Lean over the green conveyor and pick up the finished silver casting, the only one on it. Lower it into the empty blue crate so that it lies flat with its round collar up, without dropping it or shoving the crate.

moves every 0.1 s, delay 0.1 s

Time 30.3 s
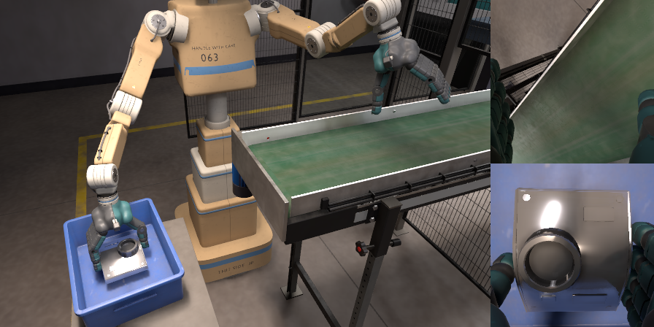C533 R397721457505599484411498455128t500423681i543577684m514577684r486577684l457577684e391634550 L618605494542588479422547541156t500596680i543407683m514407683r486407683l457407683e568582580

R500506503e504512494 L500509504e495502496
Re506502493
hold
hold
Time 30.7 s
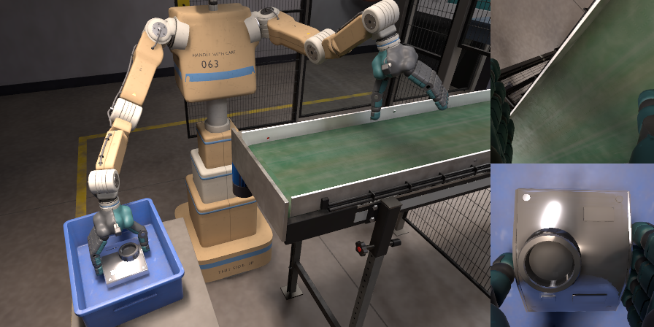C533 R397725457505599484411497455128t500423681i543577684m514577684r486577684l457577684e390641550 L618608494542588479422547541156t500596680i543407683m514407683r486407683l457407683e568588580

hold
hold
R501496502
R501498502
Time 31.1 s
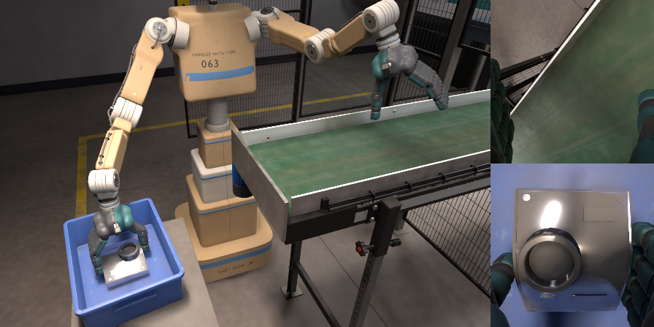C533 R397725457505599484411498455128t500423681i543577684m514577684r486577684l457577684e390641550 L618608494542588479422547541156t500596680i543407683m514407683r486407683l457407683e568587580

R501500503
R500502504
R500502504
R500501503
